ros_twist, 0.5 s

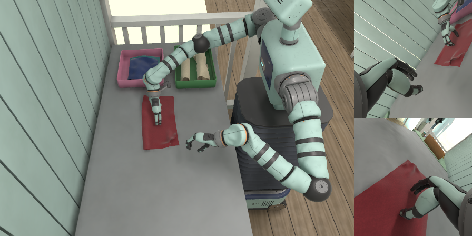R 573 30 18, 0 1 -100, -6 100 1, 52, tips 13 7 104, 18 72 106, 3 72 105. L 417 311 166, 37 0 -93, -89 26 -36, 24, tips 13 -21 104, 17 -58 105, 4 -57 105. Base. Camera 483 920 1067, 0 -65 -76, -100 2 -2

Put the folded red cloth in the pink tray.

right_twist: {linear: {x: -0.001, y: 0.000, z: -0.014}, angular: {x: 0.00, y: 0.00, z: 0.00}}
right_gripper: {position: 0.051}
right_thumb: {thumb_x: 0.000, thumb_y: 0.003, thumb_z: 0.000}
right_index: {index_x: 0.000, index_y: -0.002, index_z: -0.001}
right_middle: {middle_x: 0.000, middle_y: -0.004, middle_z: 0.000}
left_twist: {linear: {x: 0.000, y: 0.000, z: 0.000}, angular: {x: 0.00, y: 0.00, z: 0.00}}
left_gripper: {position: 0.024}
left_thumb: {thumb_x: 0.000, thumb_y: 0.000, thumb_z: 0.000}
left_index: {index_x: 0.000, index_y: 0.000, index_z: 0.000}
left_middle: {middle_x: 0.000, middle_y: 0.000, middle_z: 0.000}
cmd_vel: {linear: {x: 0.000, y: 0.000}, angular: {z: 0.000}}
